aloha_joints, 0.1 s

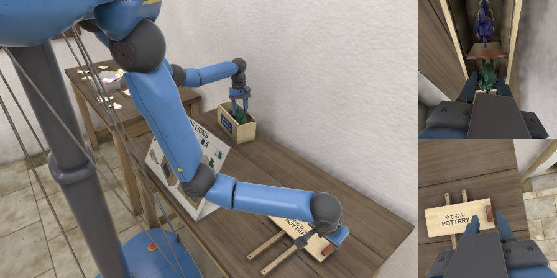R joints 50 13 84 21 -81 -55, 460 -540 91, 44 4 -90, 9 -100 0, 40. L joints -2 38 55 10 -94 70, 645 154 136, -3 -18 -98, 92 -38 4, 44. Torso joints 775. Base. Camera -90 -785 803, 42 71 -57, 85 -52 -2
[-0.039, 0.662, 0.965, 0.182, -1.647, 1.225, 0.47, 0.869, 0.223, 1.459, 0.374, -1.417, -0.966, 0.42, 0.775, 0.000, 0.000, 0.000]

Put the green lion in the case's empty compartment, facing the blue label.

[-0.039, 0.677, 0.831, 0.181, -1.528, 1.204, 0.37, 0.870, 0.223, 1.459, 0.375, -1.417, -0.966, 0.42, 0.775, 0.000, 0.000, 0.000]
